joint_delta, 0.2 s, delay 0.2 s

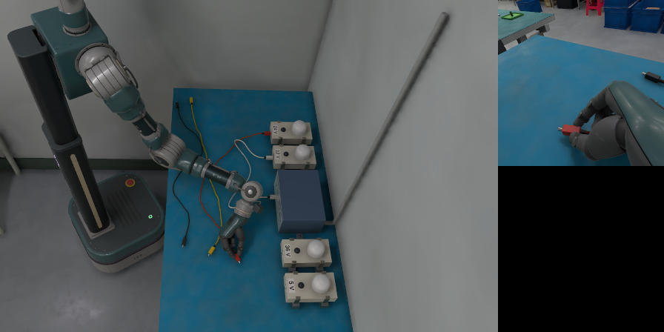R joints 19 16 56 63 -61 -90 152, 223 -663 775, -13 -67 -73, -98 21 -2, 0, tips 14 37 124, 17 57 126, 6 44 70, -10 40 62, -21 39 56. Torso joints 748. Base. Camera -192 -1138 2224, 37 43 -82, 83 -55 9

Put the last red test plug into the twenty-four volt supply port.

R430429463719537533329501t505532484i506467482m500500496r500501496l500501498 B500500500
